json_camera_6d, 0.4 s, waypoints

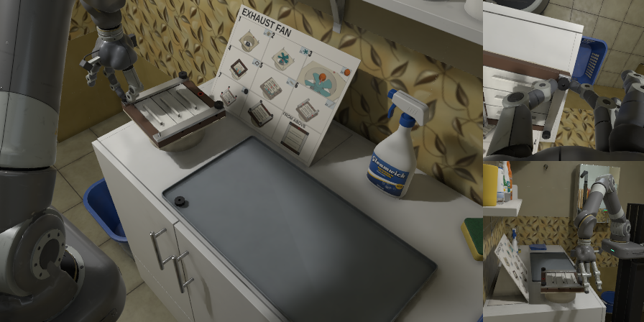R -319 -186 1148, -2 69 73, -77 -47 43, 21, tips 0 -23 175, 30 109 168, 0 21 178, -30 108 170. Camera 809, -2 -70 -71
{"arm": {"position": [-0.319, -0.186, 1.148], "rotation": [-0.635, 0.554, -0.539, -0.772, -0.469, 0.428], "gripper": 0.021, "thumb": [0.000, -0.023, 0.175], "index": [0.030, 0.109, 0.168], "middle": [0.000, 0.021, 0.178], "ring": [-0.030, 0.108, 0.170]}}

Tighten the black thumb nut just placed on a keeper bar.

{"arm": {"position": [-0.319, -0.185, 1.147], "rotation": [-0.999, 0.038, -0.022, -0.043, -0.735, 0.677], "gripper": 0.006, "thumb": [0.000, -0.019, 0.174], "index": [0.030, 0.097, 0.175], "middle": [0.000, 0.011, 0.175], "ring": [-0.030, 0.105, 0.171]}}
